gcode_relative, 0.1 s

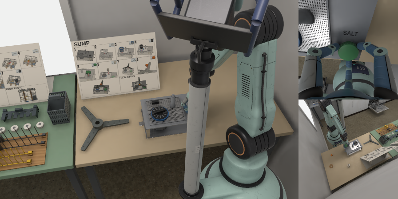R 262 86 94, -1 0 -100, -41 -91 0, 52, tips 0 -34 147, 30 16 147, -28 19 147. Base. Camera -504 406 1066, 67 -10 -74, -17 -99 -2

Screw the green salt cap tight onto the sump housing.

G91 G1 X0.6 Y0.0 Z5.0 A0.0 B0.0 C0.0 S64.1
M100 (thumb) 0.0 -1.6 0.0
M100 (index) 0.9 1.4 0.0
M100 (middle) -2.8 0.9 0.2
